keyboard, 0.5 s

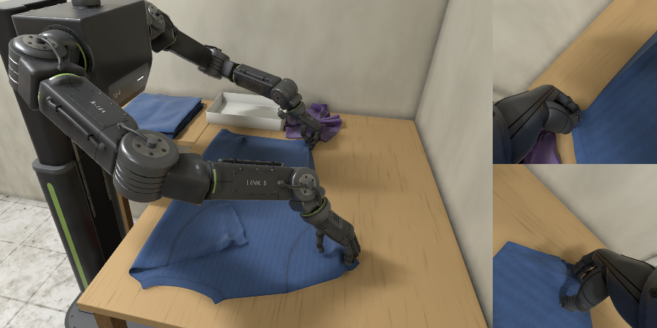R 198 588 561, 0 100 0, 97 0 -24, 42, tips 13 12 104, 18 66 105, 4 66 105, -11 66 102, -24 68 92. L 216 598 1060, 1 100 0, -97 1 25, 0, tips 16 -43 100, 19 -50 107, 4 -43 104, -10 -40 102, -23 -41 92. Base. Camera 612, 0 54 84, 100 0 0

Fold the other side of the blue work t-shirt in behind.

R> f5 x1
